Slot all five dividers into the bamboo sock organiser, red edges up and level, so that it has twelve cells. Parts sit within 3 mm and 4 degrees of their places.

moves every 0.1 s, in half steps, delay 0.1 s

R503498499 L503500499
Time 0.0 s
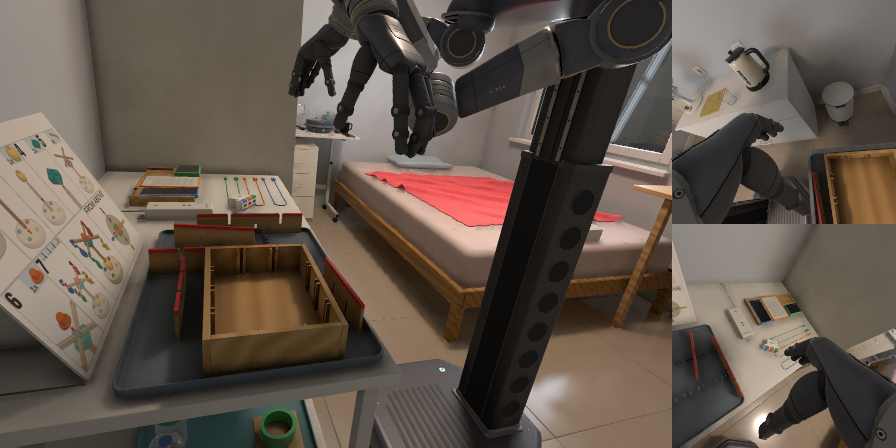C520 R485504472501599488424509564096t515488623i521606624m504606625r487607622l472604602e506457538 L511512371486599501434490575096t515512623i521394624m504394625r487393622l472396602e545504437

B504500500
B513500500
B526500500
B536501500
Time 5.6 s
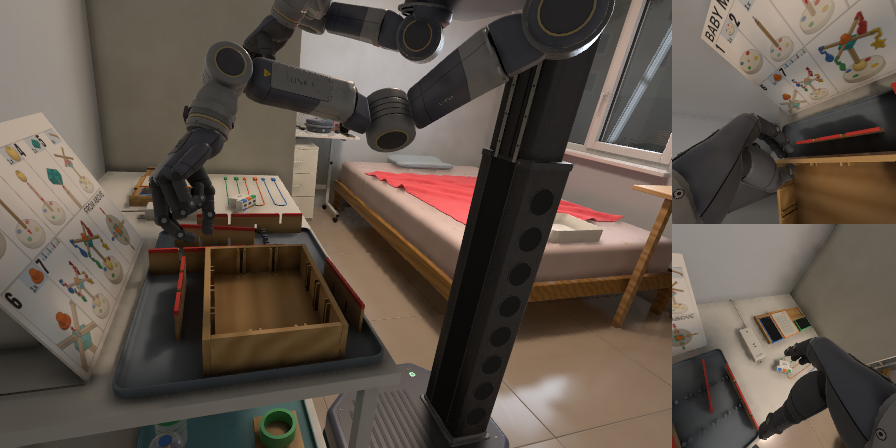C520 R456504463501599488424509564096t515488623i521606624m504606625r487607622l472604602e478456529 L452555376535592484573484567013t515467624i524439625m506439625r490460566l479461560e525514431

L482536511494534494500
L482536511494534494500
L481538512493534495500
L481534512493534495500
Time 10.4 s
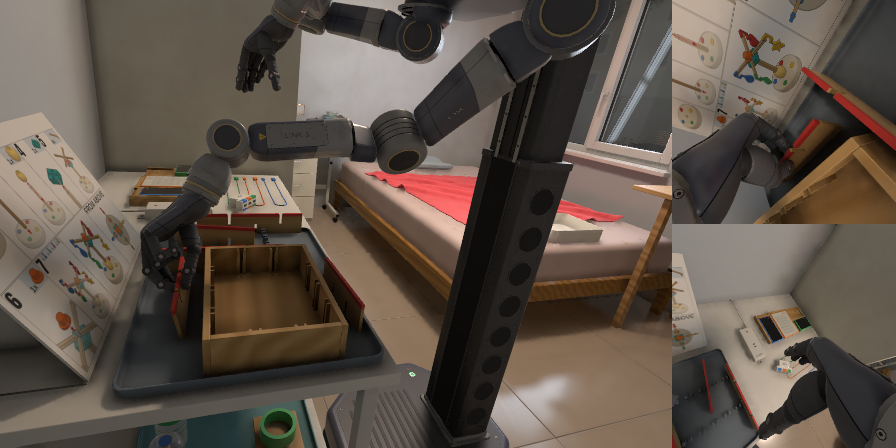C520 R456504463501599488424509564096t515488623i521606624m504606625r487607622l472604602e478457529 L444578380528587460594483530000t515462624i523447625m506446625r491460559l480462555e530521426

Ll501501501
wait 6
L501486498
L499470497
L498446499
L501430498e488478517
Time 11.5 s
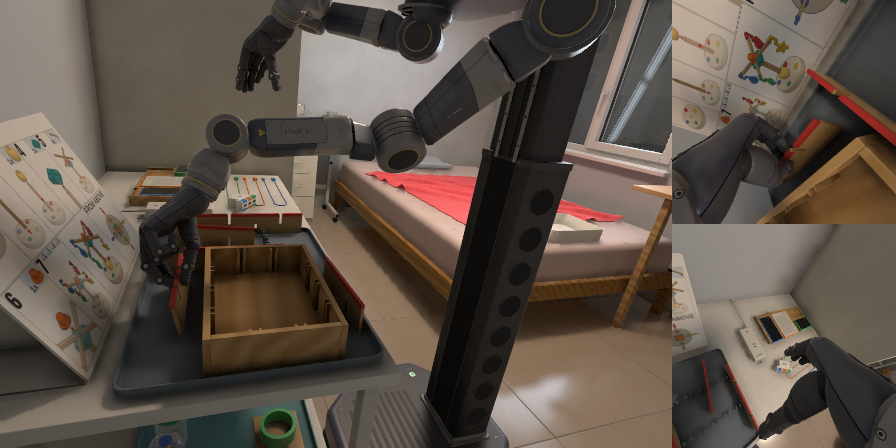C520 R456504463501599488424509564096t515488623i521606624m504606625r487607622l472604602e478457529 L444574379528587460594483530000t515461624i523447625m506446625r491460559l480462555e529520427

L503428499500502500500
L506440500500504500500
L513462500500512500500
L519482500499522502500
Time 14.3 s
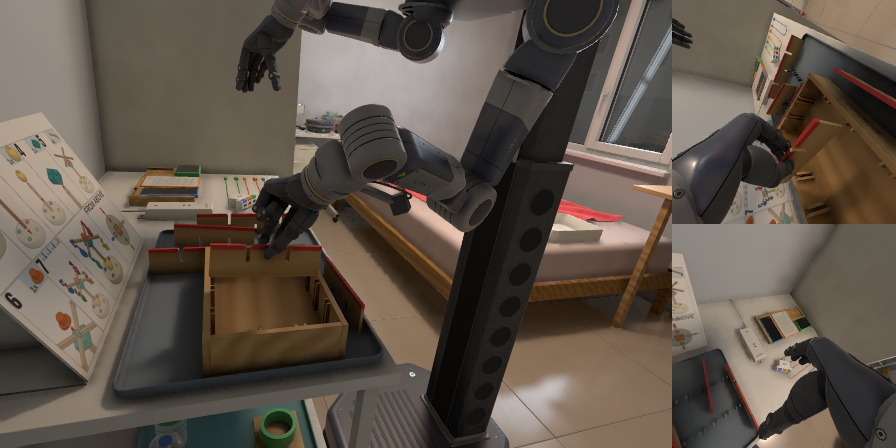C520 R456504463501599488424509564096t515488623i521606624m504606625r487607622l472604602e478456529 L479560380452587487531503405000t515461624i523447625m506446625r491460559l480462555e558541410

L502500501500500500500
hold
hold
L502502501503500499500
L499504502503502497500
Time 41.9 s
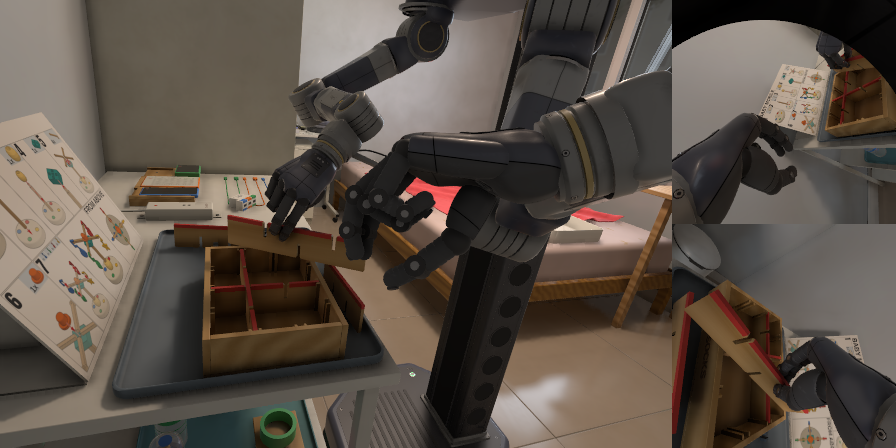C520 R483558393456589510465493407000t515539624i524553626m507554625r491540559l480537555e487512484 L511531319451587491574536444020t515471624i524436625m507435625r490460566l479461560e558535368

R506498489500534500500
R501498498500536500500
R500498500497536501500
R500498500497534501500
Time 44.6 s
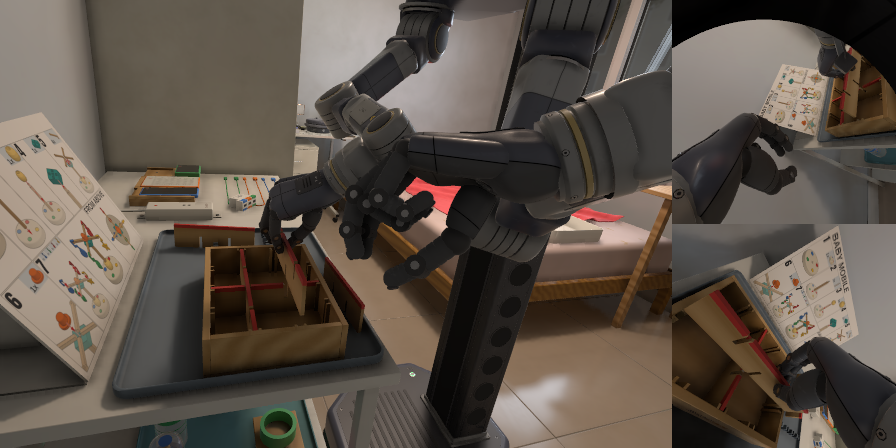C520 R483561390480589540405492470000t515539624i524553626m507554625r491540559l480537555e503512455 L511531319451587491574536444020t515471624i524436625m507435625r490460566l479461560e558535368

R501510503
R501508504
R501506504
R501504504
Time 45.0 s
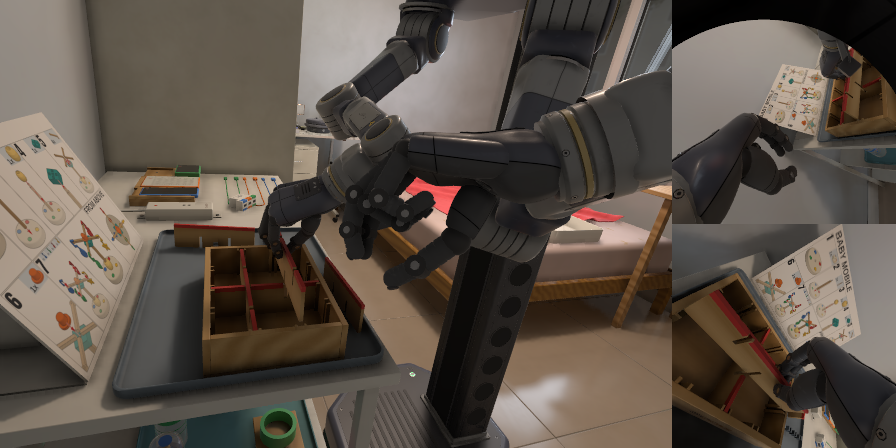C520 R483564390480589540405492470000t515539624i524553626m507554625r491540559l480537555e504512455 L511531319451587491574536444020t515471624i524436625m507435625r490460566l479461560e558535368

R502508505
R503514503502500501500
R502522501504500501500
R502528501504500501500
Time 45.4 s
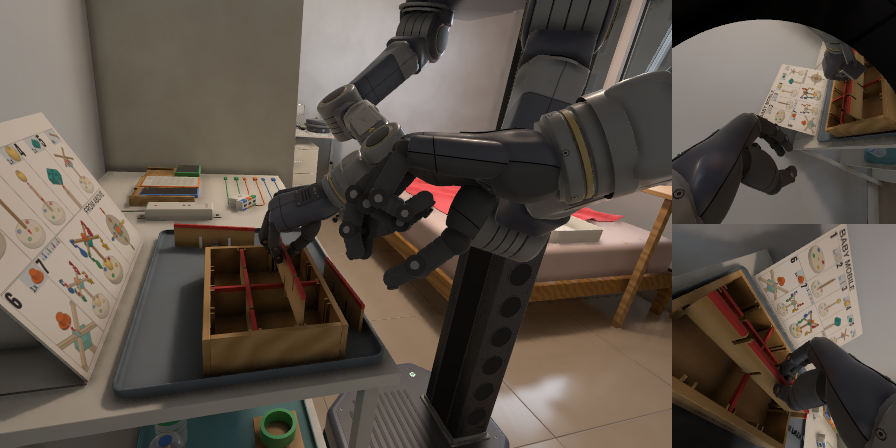C520 R483567390480589541405492470000t515539624i524553626m507554625r491540559l480537555e505513454 L511531319451587491574537444020t515471624i524436625m507435625r490460566l479461560e558535368

R502530501504500501500
R502532501
R501530503
R501524503e506500496
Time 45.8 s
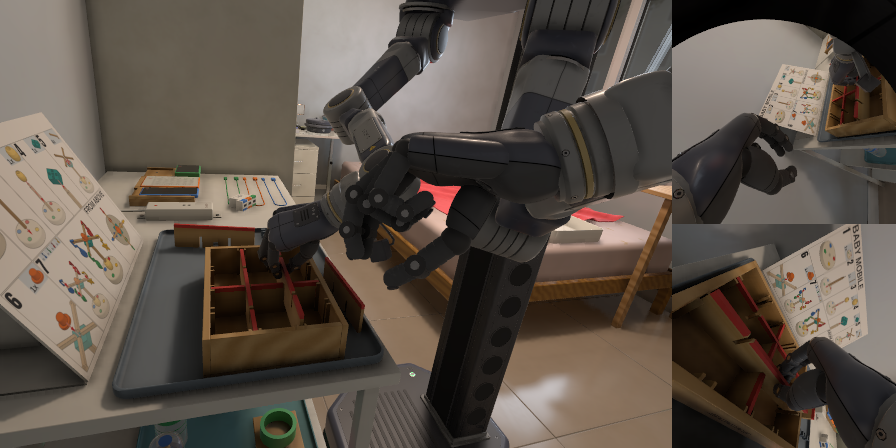C520 R483574390479588543405493469000t515539624i524553626m507554625r491540559l480537555e508514453 L511531319451587491574536444020t515471624i524436625m507435625r490460566l479461560e558535368

R501516503e501498496
R501510503e503500497
R501504503498500499500
hold
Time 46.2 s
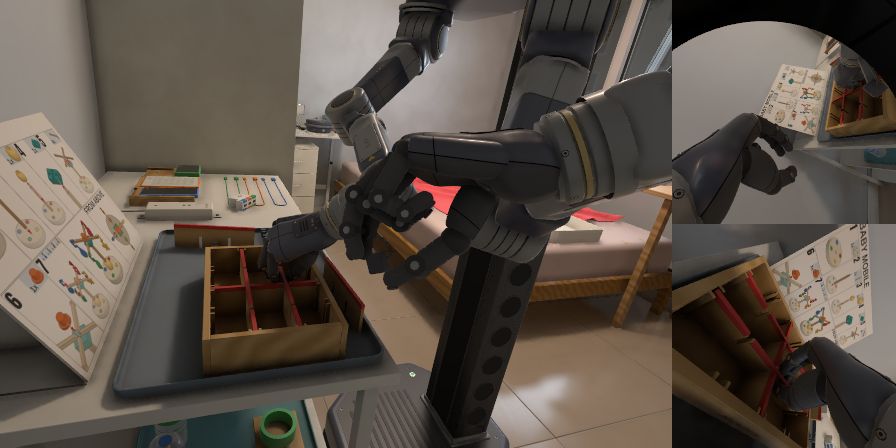C520 R483577390479588543405492469000t515539624i524553626m507554625r491540559l480537555e509514453 L511531319451587491574536444020t515471624i524436625m507435625r490460566l479461560e558535368

R501500503
hold
Rt501514495i498493497m499493497l500500501
Rt501505499i499498499m500498499l500500501
Rt500499500i500501500m500501500l501500500
Rt500498500i500502500m500502500l501500500
Rt500497500i500504500m500503500
Rt500496500i500505501m500504500
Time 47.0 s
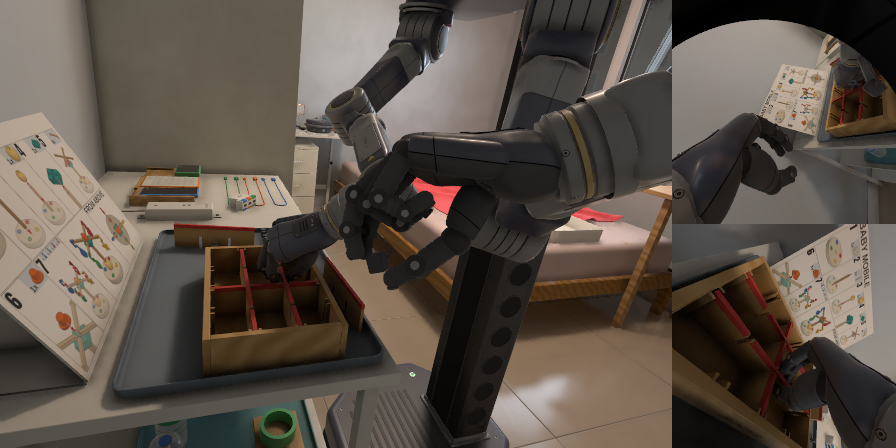C520 R483577390479588543405493469004t515536624i524555626m508556626r491540559l480537556e509514453 L511531319451587491574537444020t515471624i524436625m507435625r490460566l479461560e558535368

Rt500488500i500511500m500510499r500500502l500501501
Rt500482500i500521500m499515499l499501502
Rt501477500i500525499m499525500r499501504
Rt501476500i500522500m499527501r499500504
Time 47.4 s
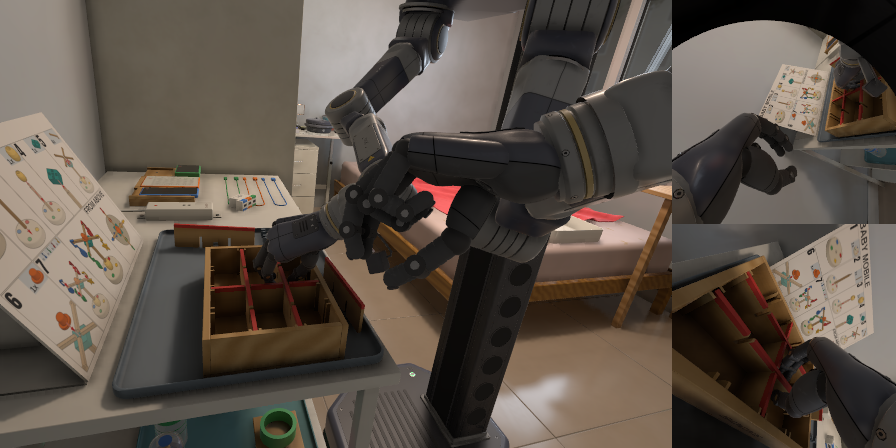C520 R483577390479588543405493469032t515523625i524571626m507568625r491540561l479538557e509514453 L511531319451587491574537444020t515471624i524436625m507435625r490460566l479461560e558535368

Rt500473499i500525499m499529500r500500503l500501501
Rt500478499i500520500m500524500r500500502
Rm500514499r500500502l501501501
Rt500490499i500507499l500501502
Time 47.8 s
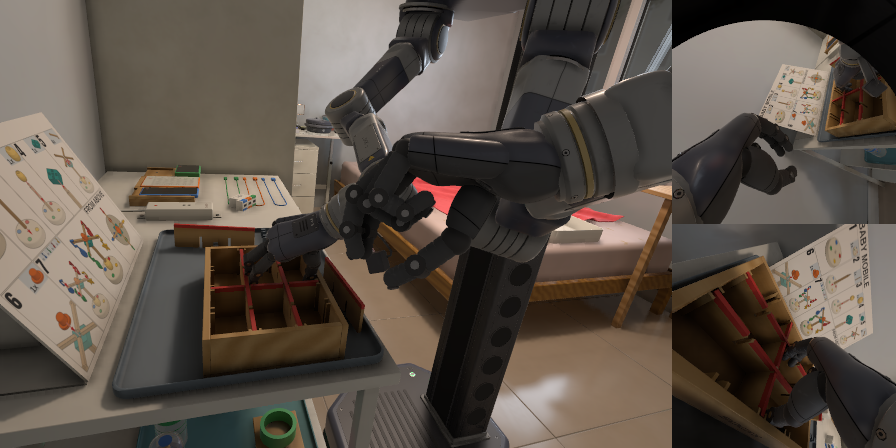C520 R483577390479588542405492470081t515500626i524598626m506593626r490541564l478538558e509514453 L511531319451587491574537444020t515471624i524436625m507435625r490460566l479461560e558535368

Rt500503498i500492499m500491499 L501498498498504499500
R499498502t500504498m501489499r500500501l500500501 L503498491494508498500e511494481
Ri500492499m501489500 L508496477489514496500e528488463
R501496503t499506499i500491499m500488500 L514496465483522494500e540478446
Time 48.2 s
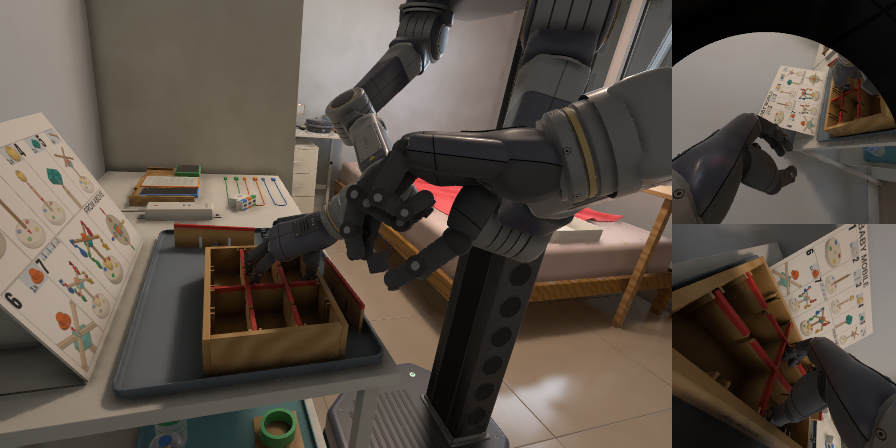C520 R483577390479588542405492469069t516505625i524591626m506586625r490540566l478539560e508514453 L511531317451587491572534439020t515471624i524436625m507435625r490460566l479461560e561534364

R503494503t499510500i500489500m500488500 L518496455479526495500e540470440
R503494503t500511500i500488500m500488500 L518498453478528497500e537466441
R501490503t500510500i500488500m500488500 L515498463482524496500e529470453
R499484504t500510500i500488500m500488500 L510498478486516497500e519478470
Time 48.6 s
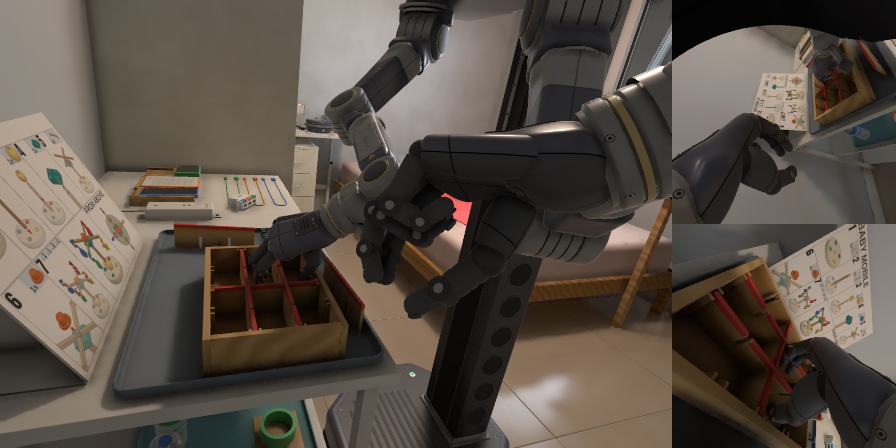C520 R483576390479588542405493469046t515515625i524578625m506572626r490540566l478539560e508514453 L514530307452587487559521422020t515471624i524436625m507435625r490460566l479461560e569527352

R499468504t500510500i500488500m500494500 L505496491492508499500
R501446503t500510500i500489500m500495500 L503496499
R515442505499500502500t500510500i500495500
R532454507498498506500t500505500i500496500
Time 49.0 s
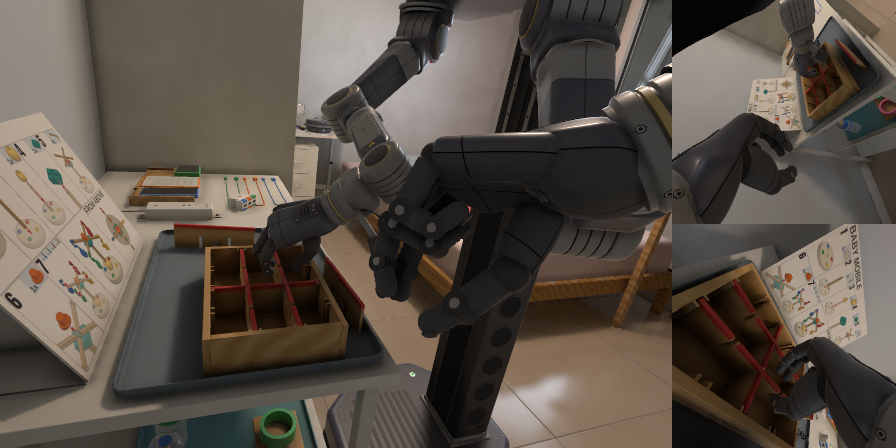C520 R483567390479588542405492469022t515526625i524564626m506563626r490540566l478539560e505512454 L515530304452587486555517418020t515471624i524436625m507435625r490460566l479461560e570526350

R556480511496496511500i500499500
R580506515497496516500t500504498i500496499m500497498r500500499l500500499
R590520516497494516500t500502500i500499500m500500499r500499500e535520491
R588522516495494515500e536516489
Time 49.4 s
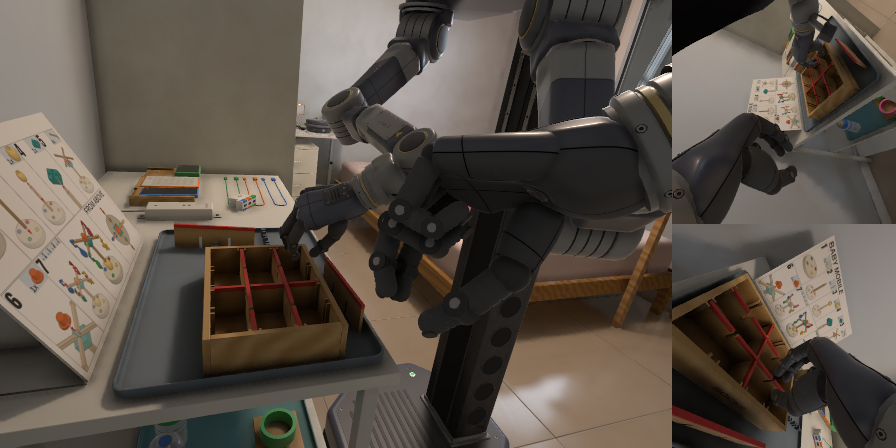C520 R497565392470587539407483467014t515532624i524561625m506560625r490540566l478539560e510516453 L515530304452587486555517418020t515471624i524436625m507435625r490460566l479461560e570526350

R569518513495496513500l501500500
R545514511497498508500m500501501
R523508506499498504500r500501500
hold
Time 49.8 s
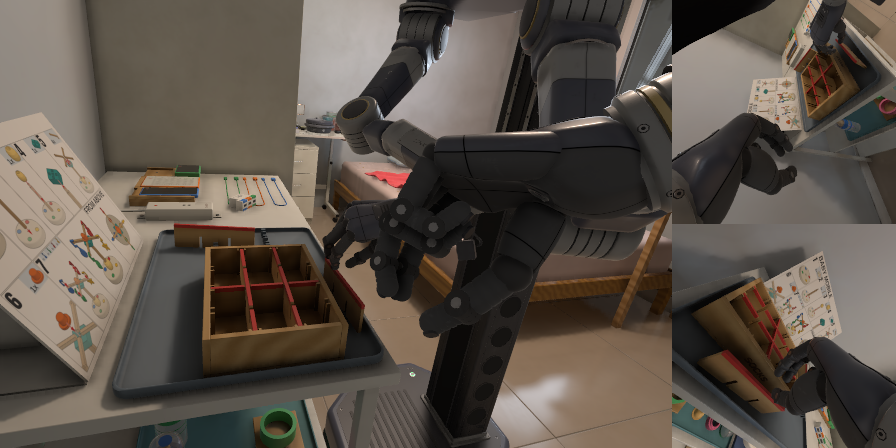C520 R510569394462585536410474465015t515532625i524561626m506562625r490540566l479539559e515519452 L515530304452587486555517418020t515471624i524436625m507435625r490460566l479461560e570526350

R501498503
hold
hold
hold
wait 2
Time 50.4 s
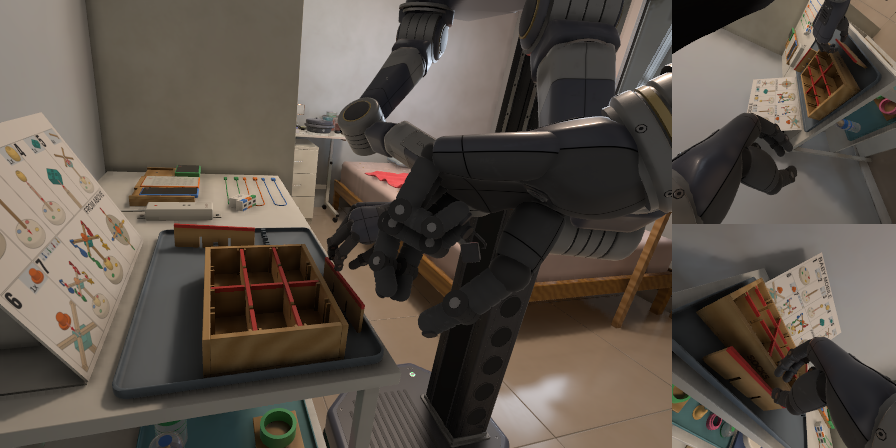C520 R510569394461585536410474464015t515532625i524561626m506562626r490540566l479539559e515518452 L515530304452587486555517418020t515471624i524436625m507435625r490460566l479461560e570526350

L501498504
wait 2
R501502503
R499516502
R498530499498502499500
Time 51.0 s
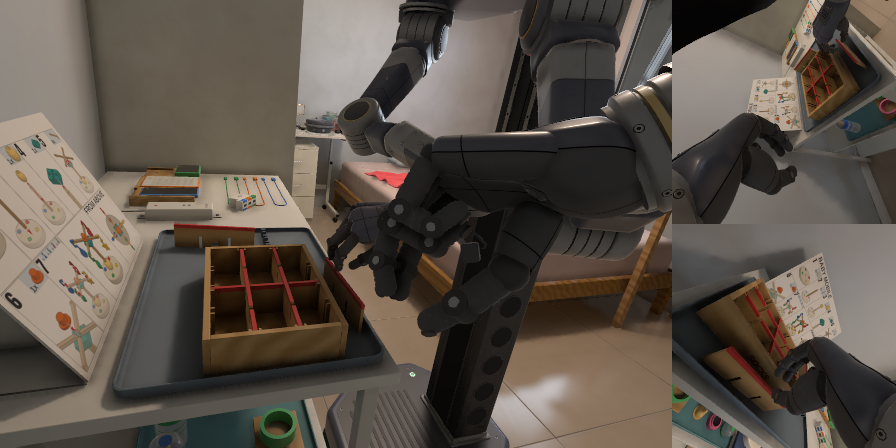C520 R510569394461585536410474464015t515532625i524561626m506562626r490540566l479539559e516519452 L515530305452587486555517418020t515471624i524436625m507435625r490460566l479461560e570526350

R498536499
R499532502
R501524503
R501514503
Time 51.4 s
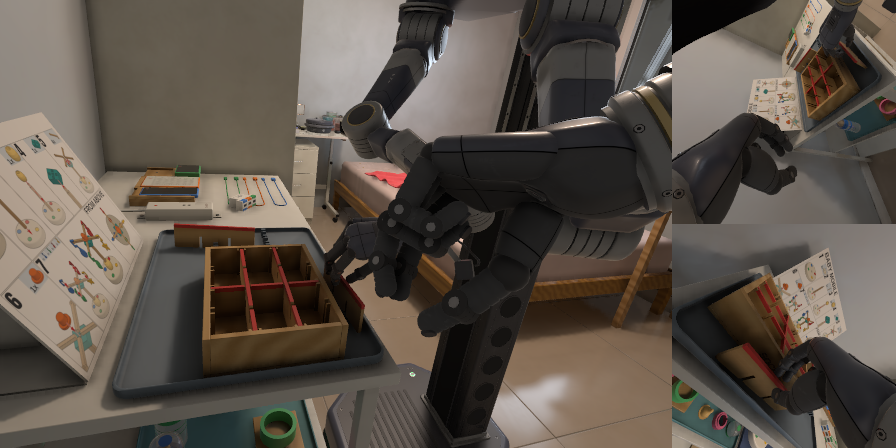C520 R509577393462585536410474465015t515532625i524561626m506562626r490540566l479539559e518520452 L515530305452587486555517418020t515471624i524436625m507435625r490460566l479461560e570526350

R501506503
hold
hold
Rt500505500i500495500m500495500
Rt500506500i500494500
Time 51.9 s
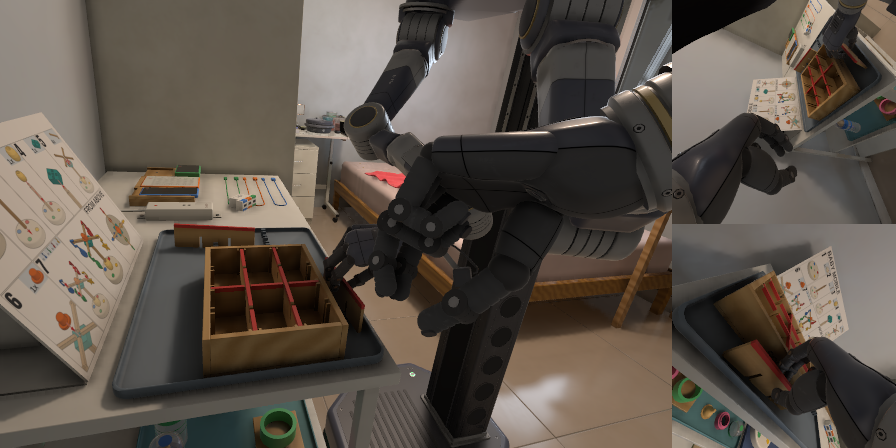C520 R509578393462586535410474465015t515532625i524561626m506562626r490540566l479539559e519521452 L515530305452587486555517418020t515471624i524436625m507435625r490460566l479461560e570526350

Rt500506500i500494500m500494500
Rt500506500i500494500m500494500
Ri500494500m500494500
Rt501506498i499497499m500497498
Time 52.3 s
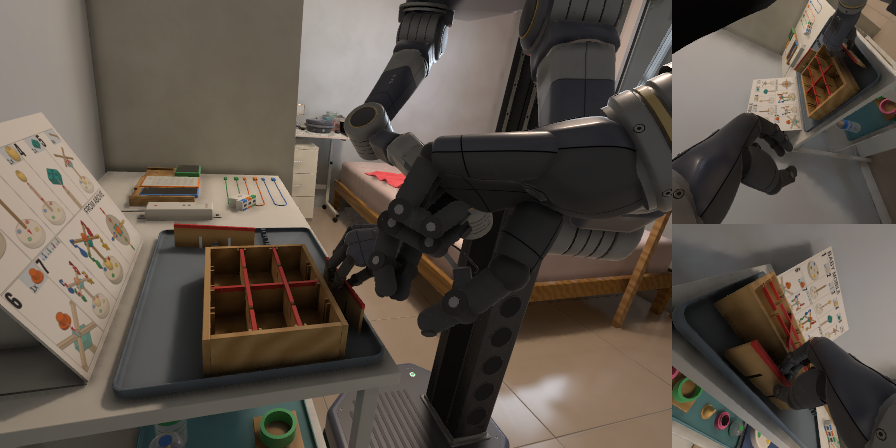C520 R509578393462586535410474465003t515538625i524555626m507556626r490540566l479539559e519521452 L515530305452587486555517418020t515471624i524436625m507435625r490460566l479461560e570526350

Rt501513495i498495497m499496496r500500497l500500498
Rt502518492i498494496m499494495
Rt502517493r500500497l501500497
Rt502516494i498491497m500492497r500500497
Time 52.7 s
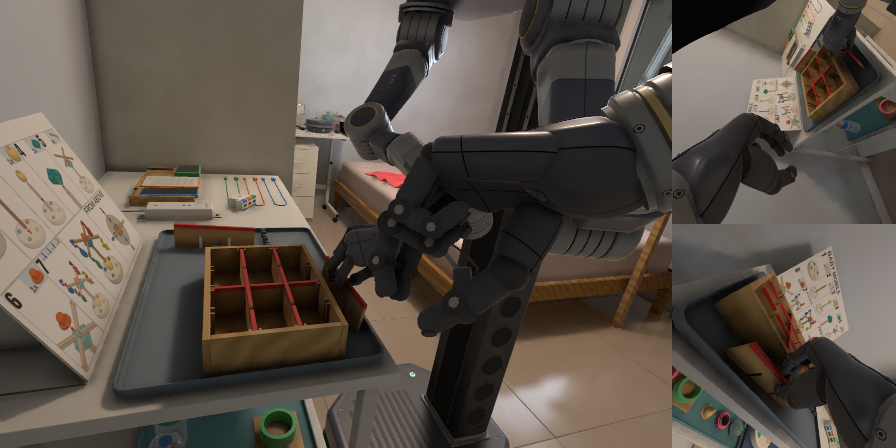C520 R509578393462586535410474465000t515540624i524554625m506555625r490540564l479539558e519521452 L515530305452587486555517418020t515471624i524436625m507435625r490460566l479461560e570526350

Rr500500497l501501497
Rr500500497
hold
Rr500500498l501498500
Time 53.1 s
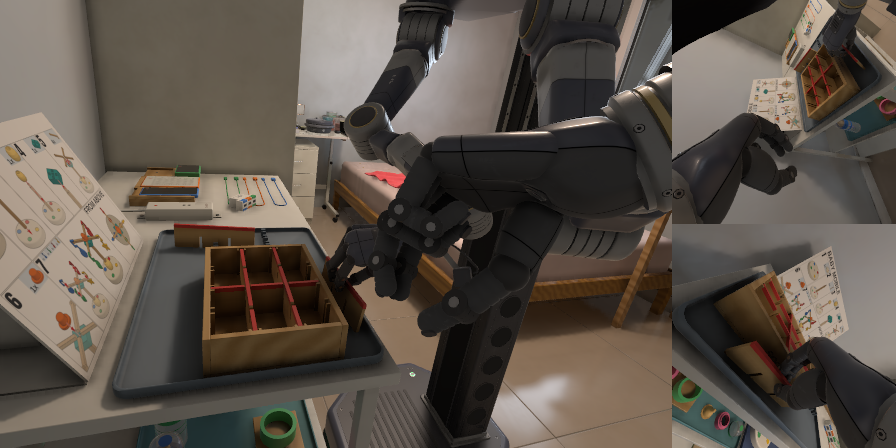C520 R509578393462586535410474465000t515539624i524554626m507555625r490540560l480539554e519521452 L515530305452587486555517418020t515471624i524436625m507435625r490460566l479461560e570526350

Rt502517494
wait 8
R503488503
R505472504
R503450503
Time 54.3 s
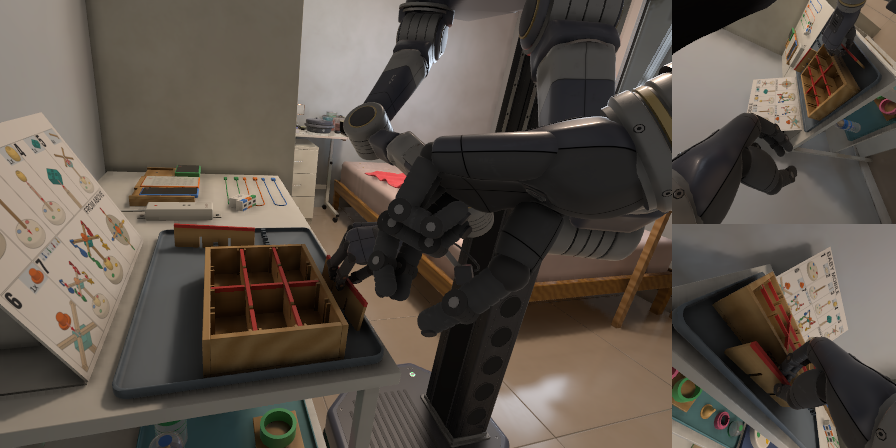C520 R510576393462586535410474465000t515539624i524554626m507555625r491540559l480538554e518520452 L515530305452587486555517418020t515471624i524436625m507435625r490460566l479461560e570526350

R501434503
R501430503500498500500e477478492
R499438502500496500500e477478492
R494458498500490500500
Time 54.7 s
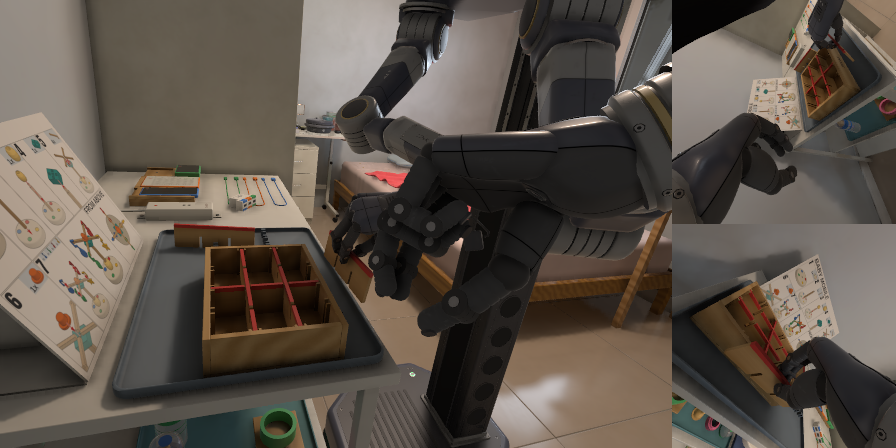C520 R510562393462586534410474464000t515539624i524554626m507555625r491540559l480538554e513517452 L515530305452587486555517418020t515471624i524436625m507435625r490460566l479461560e570526350

R492480493501482498500
R488492487501474498500
R482498483501468498500
R481500481501464496500
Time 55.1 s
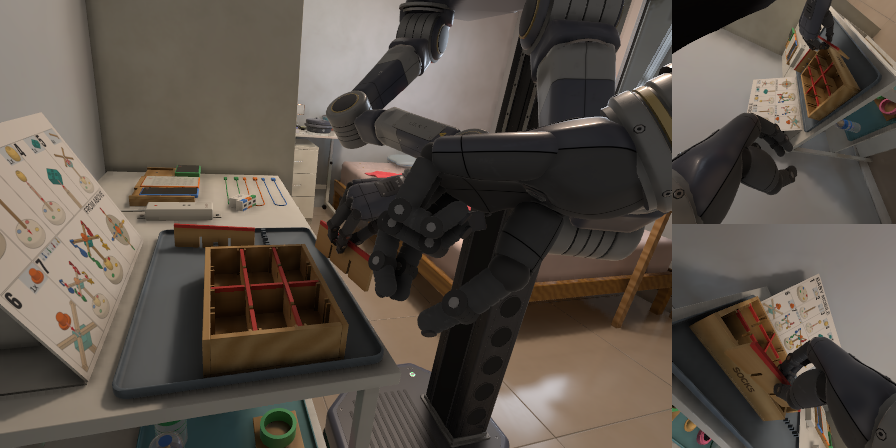C520 R506559390457586527418476448000t515539624i524554626m507555625r491540559l480538554e507516456 L515530305452587486555517418020t515471624i524436625m507435625r490460566l479461560e570526350

R481498481501464496500
R479498480501464496500e463490527
R479498480501464496500e462488529
R479498482501464496500e464488532
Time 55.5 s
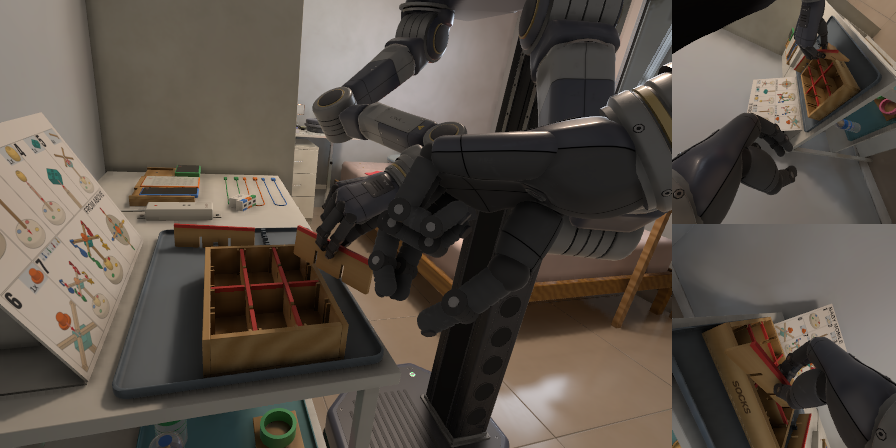C520 R501559385454587516435479427000t515539624i524554626m507555625r491540559l480538554e499514462 L515530305452587486555517418020t515471624i524436625m507435625r490460566l479461560e570526350

R479498482501464498500e465488532
R481498483501464498500e468488531
R481498481501466496500e468486531
R477498479501466496500e471484530
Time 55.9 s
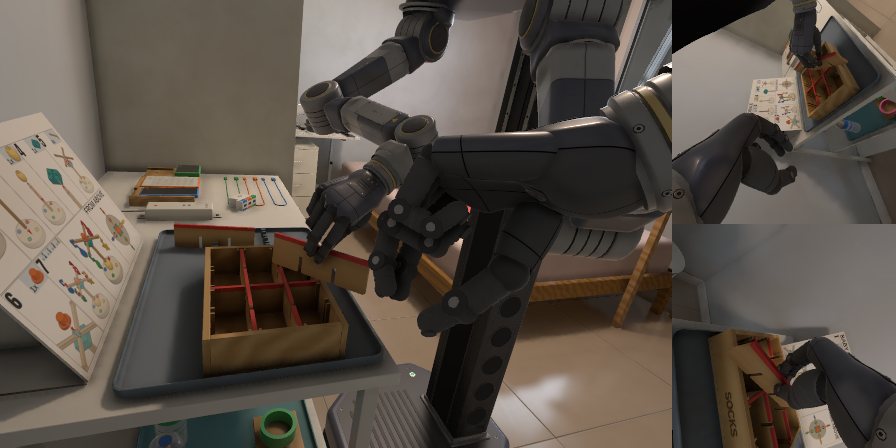C520 R497559380453588505457482412000t515539624i524554626m507555625r491540559l480538554e492511469 L515530305452587486555517418020t515471624i524436625m507435625r490460566l479461560e570526350

R477498479501464496500e471480528
R477498479501464496500
R477498481503464497500
R479498482503464499500
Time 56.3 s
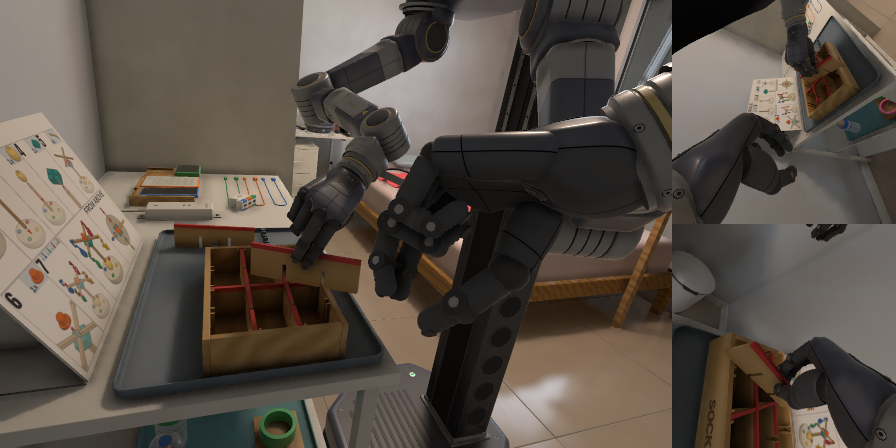C520 R491559374455589494482485403000t515539624i524554626m507555625r491540559l480538554e486507474 L515530305452587486555517418020t515471624i524436625m507435625r490460566l479461560e570526350

R479498480503464499500
R477500479503464499500e475458504
R477500479503464499500
R479502482503466499500
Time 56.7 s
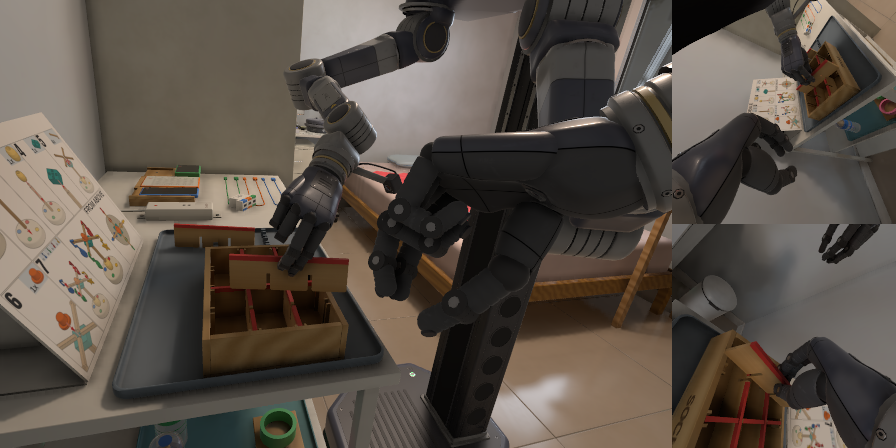C520 R486560369458590484510487401000t515539624i524554626m507555625r491540559l480538554e481498476 L515530305452587486555517418020t515471624i524436625m507435625r490460566l479461560e570526350

R482504485503468499500
R487502489501476498500
R492500493501486498500
hold
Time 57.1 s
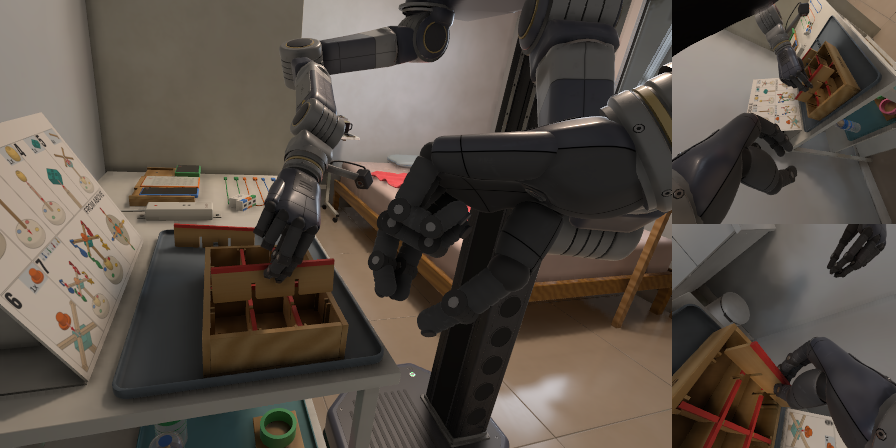C520 R483561366463590479527489404000t515539624i524554626m507555625r491540559l480538554e479489473 L515530305452587486555517418020t515471624i524436625m507435625r490460566l479461560e570526350

hold
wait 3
R501498503
R501500503
R502502505
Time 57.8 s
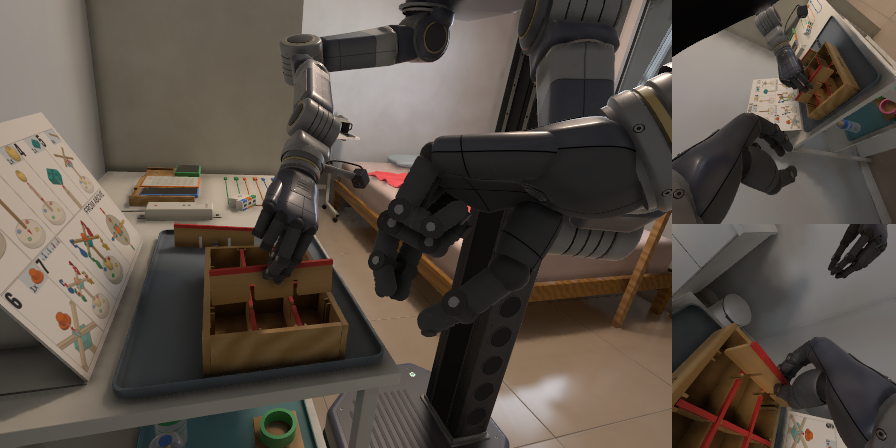C520 R483560366463590479528489405000t515539624i524554626m507555625r491540559l480538554e479489473 L515530305452587486555517418020t515471624i524436625m507435625r490460566l479461560e570526350

R502506505499498502500
R501508504
R501510503
R501510503
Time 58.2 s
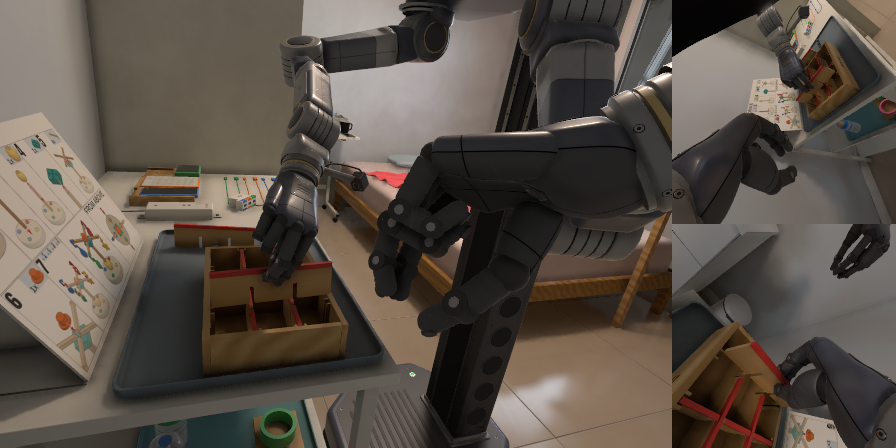C520 R483562366463590478529489405000t515539624i524554626m507555625r491540559l480538554e479490473 L515530305452587486555517418020t515471624i524436625m507435625r490460566l479461560e570526350

R499506502
R499504502
R501506503
R503510503497500501500
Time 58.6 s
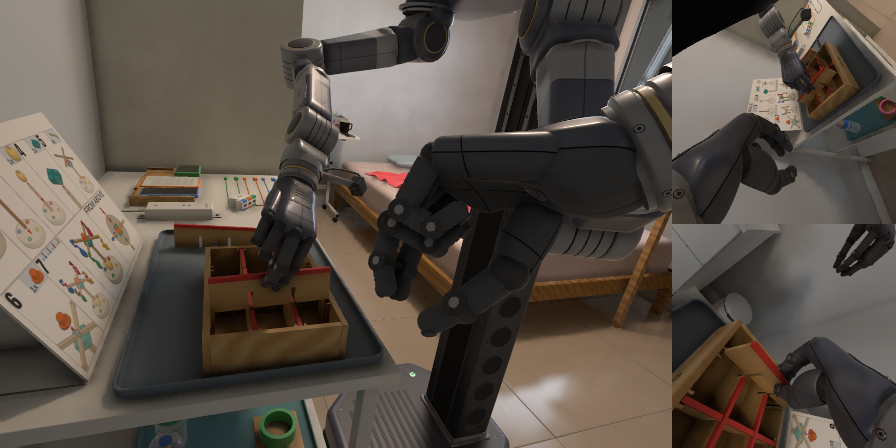C520 R482564366463590478528489405000t515539624i524554626m507555625r491540559l480538554e480491473 L515530305452587486555517418020t515471624i524436625m507435625r490460566l479461560e570526350

R503518503497500503500
R505526504497500508500
R507530505497500508500
R505532504
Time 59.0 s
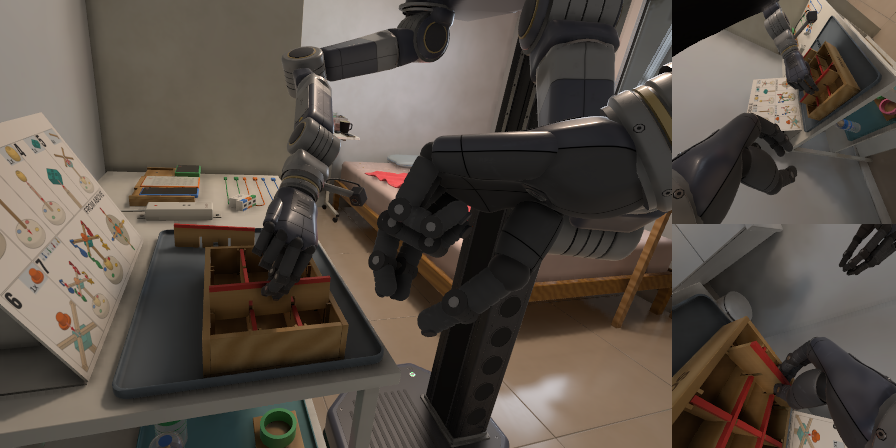C520 R483569366459588477529488405000t515539624i524554626m507555625r491540559l480538554e482499474 L515530305452587486555517418020t515471624i524436625m507435625r490460566l479461560e570526350

R501532503
R501528503
R501522503e507506492
R501514503
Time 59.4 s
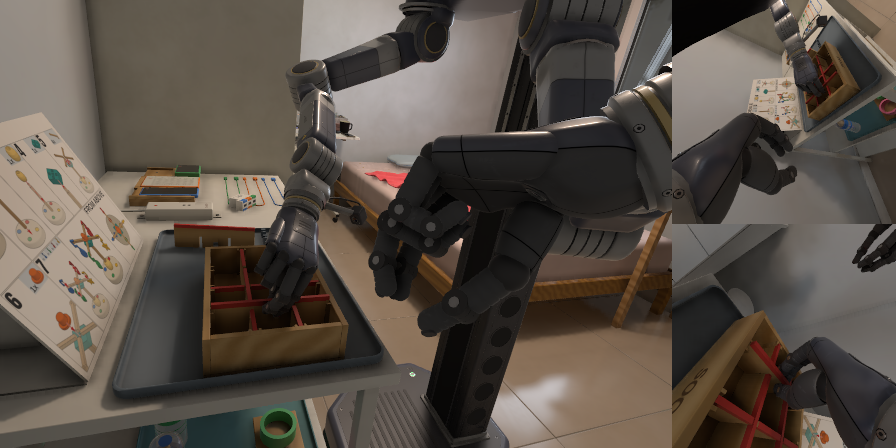C520 R483576366459588477529488405000t515539624i524554626m507555625r491540559l480538554e484502473 L515530305452587486555517418020t515471624i524436625m507435625r490460566l479461560e570526350

R501506503
hold
hold
Rt501509497i499496498m500496498l499500500
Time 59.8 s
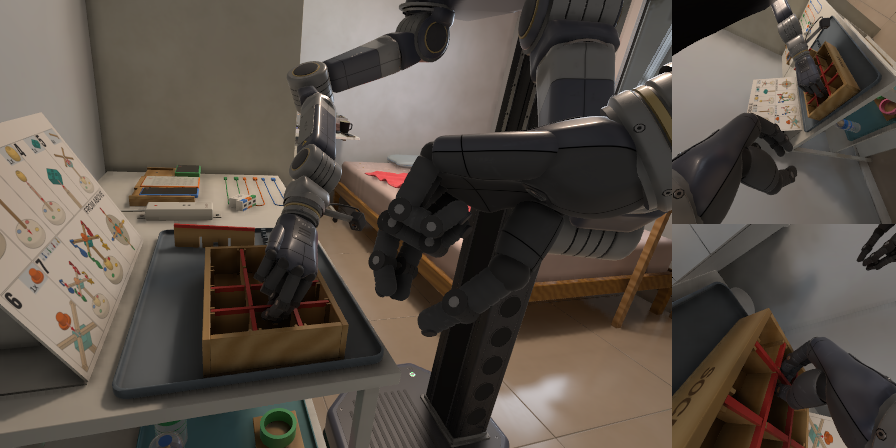C520 R483577366459588476529488405001t515539624i524554626m507555625r491540559l479538554e485503473 L515530305452587486555517418020t515471624i524436625m507435625r490460566l479461560e570526350

Rt501500500i500499500m500499500l500500501
Rt500498500i500502500m500502500l501500500
Rt500497500i500503500m500503500l501500500
R501500503t500497500i500503500m500504500
Rt500493500i500509500m500507500r500500502l500500501
Rt500485500i500518501m499514500r500500503l500501503
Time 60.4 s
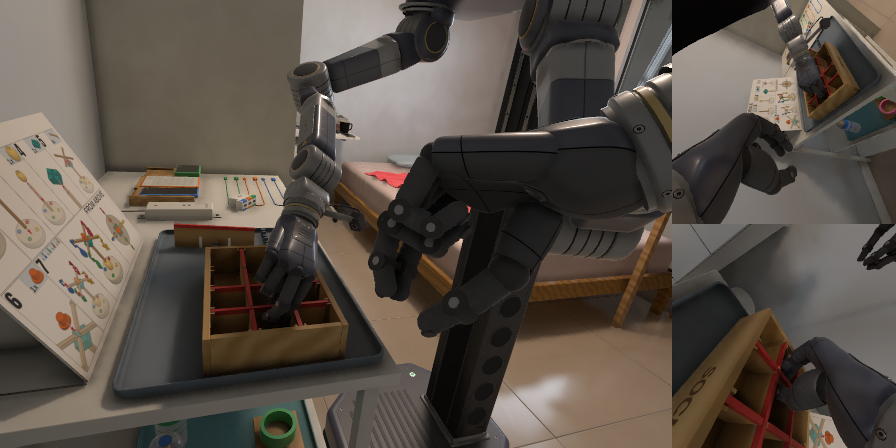C520 R483578366459588477529488405008t514536625i524557626m507559626r490540559l479538554e485503473 L515530305452587486555517418020t515471624i524436625m507435625r490460566l479461560e570526350

Rt501479500i500520500m499516500r500500504l500500503
Rt501476500i500522499m499519500r500500504
Rt501476500i499520500m500522501r499501503l500500502
Rt500477500i500524500m500526501r500500502
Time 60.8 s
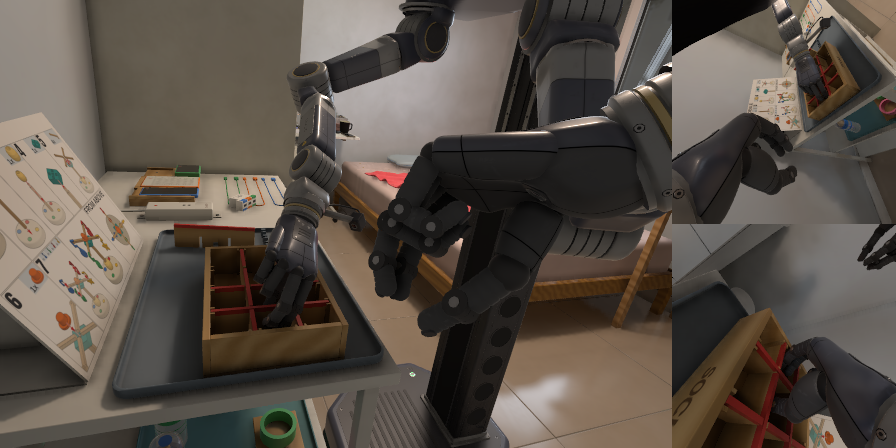C520 R483578366459588476529488405053t515512625i524582626m506579626r491540564l479538558e485503473 L515530305452587486555517418020t515471624i524436625m507435625r490460566l479461560e570526350

Rt500483499i500518499m500520500r500500502
Rm499520498l500501501
Rt500500499i500499499m499494498
R503496497t500505499i500495499m500490498
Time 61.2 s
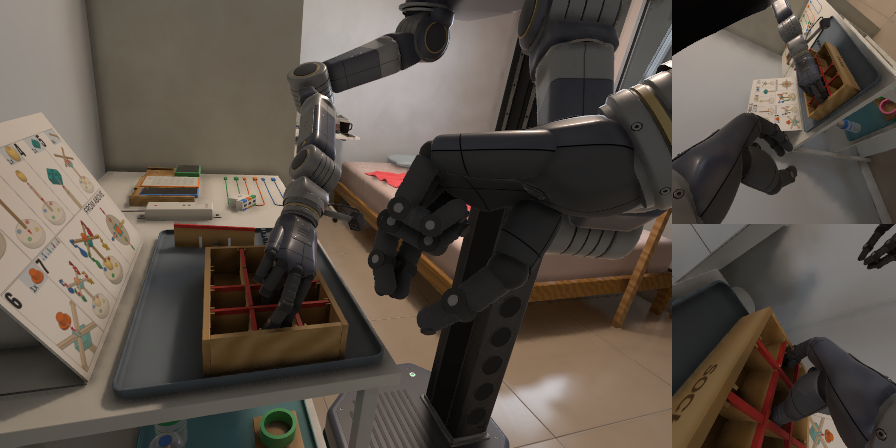C520 R483578367459588477529488405079t515500626i523597627m506590627r490540566l479539559e485503473 L515530305452587486555517418020t515471624i524436625m507435625r490460566l479461560e570526350

Rt500505498i500496498m500489498
R501496503t500507499m500488500
Rt500508500i500494499m500488500
R501494503t500511500i500489500m500488500
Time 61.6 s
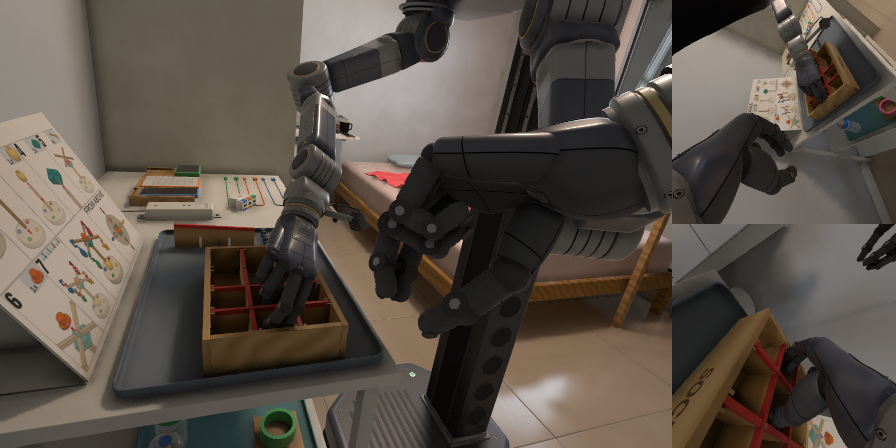C520 R483577366459588476529488405062t515507624i523591625m506576626r490540566l479539560e484502473 L515530304452587486555517418020t515471624i524436625m507435625r490460566l479461560e570526350

R501492503t500511500i500488500m500494500
R503488503t500510500i500489500m500494500
R503476503t500510500i500488500
R501452503t500510500i500488500
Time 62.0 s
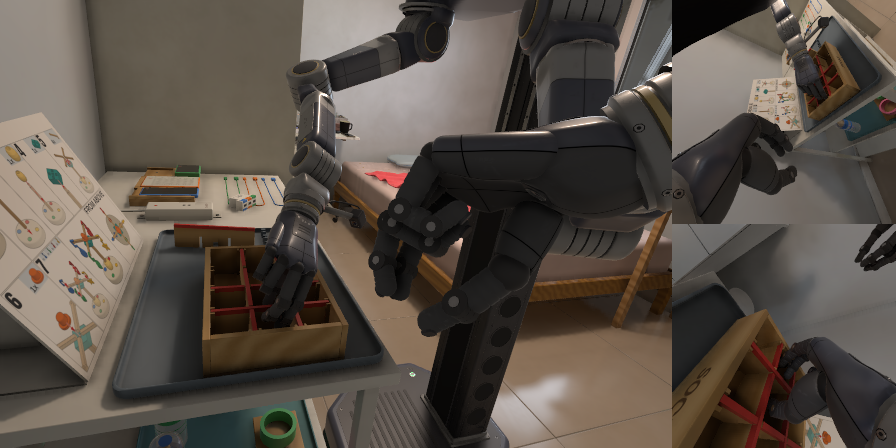C520 R483575366459588476529488405038t515519625i523577626m506566626r490540566l479539560e483501473 L515530305452587486555517418020t515471624i524436625m507435625r490460566l479461560e570526350

R497438508t500503500i500494500
R490442522t500505499i500498499m500497499r500500499l500500499
R480456540500502500500t500504500i500496500m500500499r499500500l501500500
R465474560502504501500t500506499i500496499m500498499
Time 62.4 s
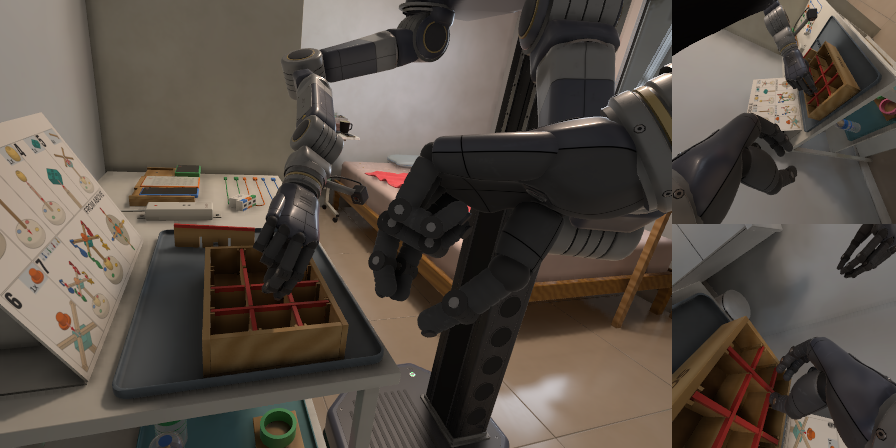C520 R481563369459588476529488405024t515526624i523569625m506563625r490540566l479539559e478494479 L515530305452587486555517418020t515471624i524436625m507435625r490460566l479461560e570526350

R455490575502506501500t499500500i501500500m500502500l500500501e478482564
R452498585502506501500t500502500i500499500m500500501e481484574
R450498589502506501500t500506499i500497500m500498500r500500499l500500499e485482580
R448498588502506501500t500499500i500500501m500501500r501500500l501500500e489478575
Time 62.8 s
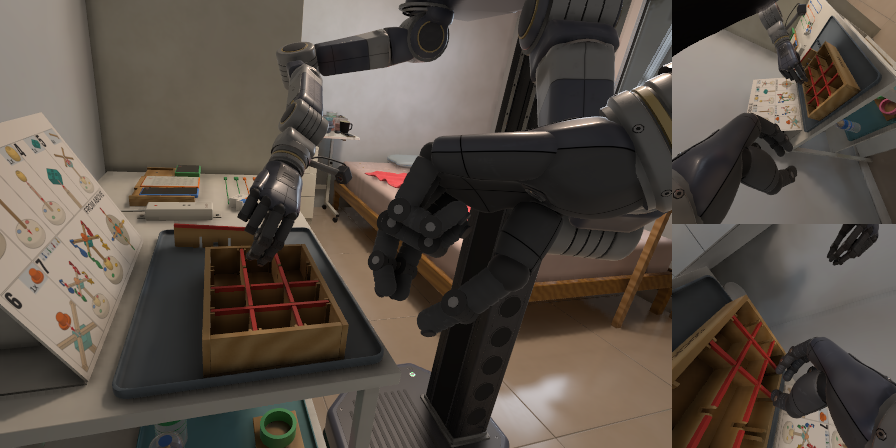C520 R471561385457588479525489404020t515530624i524566625m506564625r490540566l478539560e474491496 L515530305452587486555517418020t515471624i524436625m507435625r490460566l479461560e570526350

R449500586502506501500t500498500i500499500e493472569
R450500589502506501500e496468566
R448500588502506501500e498462561
R448506588502506501500e500460555
